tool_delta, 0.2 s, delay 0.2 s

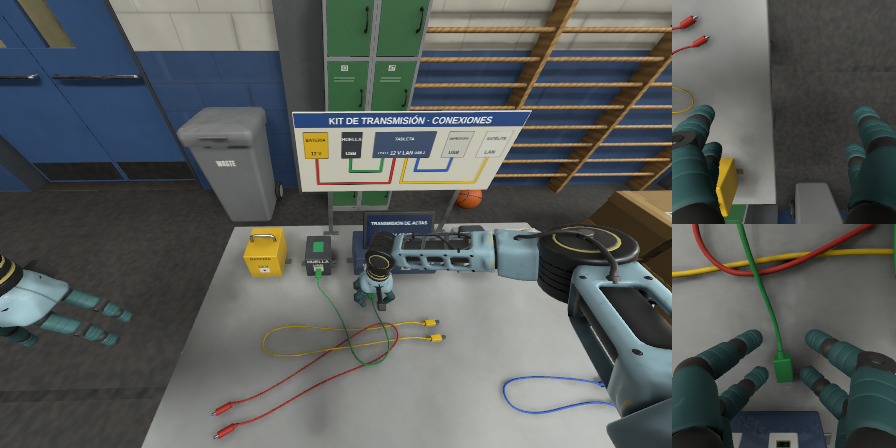R 106 615 319, 1 100 1, -100 1 -2, 35, tips 19 -25 131, 19 26 131, -19 22 131, -19 -22 131. L -430 386 146, 0 100 0, -100 0 -1, 112, tips 19 66 131, 19 -66 131, -19 -66 131, -19 66 131. Base. Camera 640, 0 70 71, 100 0 0

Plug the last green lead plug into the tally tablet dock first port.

R499500469500501501496t500502500i500497500m500500500r500500500 Lt500500500i500500500r500500500 B500500500
